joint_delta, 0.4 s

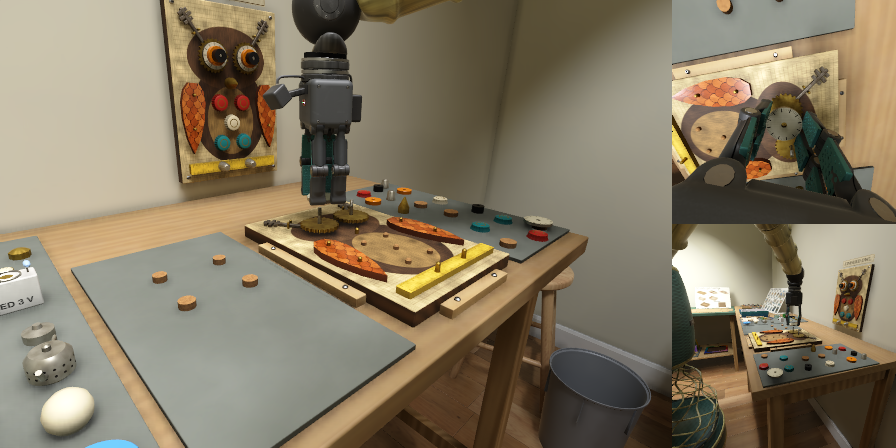R joints 132 36 50 108 -61 -70 -11, 704 -154 867, 0 0 -100, 91 -42 0, 42. Torso joints 426. Camera 288 202 1008, 69 -64 -34, -67 -74 3

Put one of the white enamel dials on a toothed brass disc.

R496497499499498506502489
